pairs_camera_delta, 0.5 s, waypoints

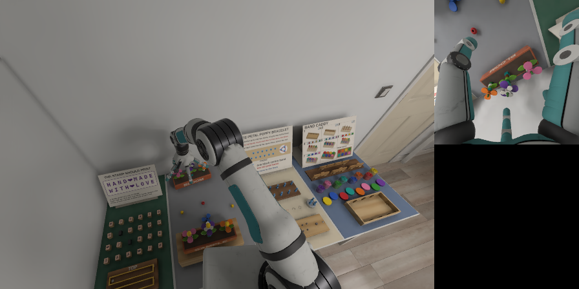R -172 138 996, 0 69 72, -39 -67 64, 158, tips 0 -87 147, 113 -36 129, 52 72 147, -52 72 147, -111 -36 131. Base. Camera 1009, 0 -69 -73

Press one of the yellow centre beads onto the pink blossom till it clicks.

position x=-2 y=+14 z=-2 grip=-32 thumb thumb_x=+0 thumb_y=+15 thumb_z=+0 index index_x=+0 index_y=+0 index_z=-1 middle middle_x=-12 middle_y=-16 middle_z=+0 ring ring_x=+12 ring_y=-16 ring_z=+0 little little_x=-2 little_y=-1 little_z=-3 | base forward=+0 left=+0 turn_left=+0.0
